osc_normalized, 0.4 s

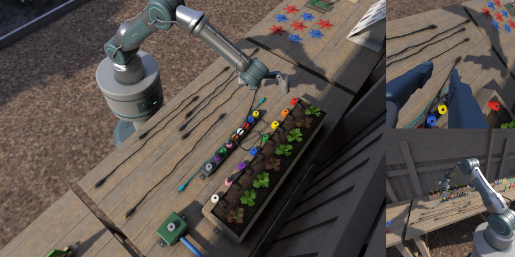R 581 317 151, -26 52 -81, 73 66 19, 38. Base. Camera 944 -373 987, -38 34 -86, 68 73 -1

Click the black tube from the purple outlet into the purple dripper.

[-0.071, 0.455, -0.312, 0.289, 0.249, -0.270, 0.15, 0.000, 0.000, 0.000]
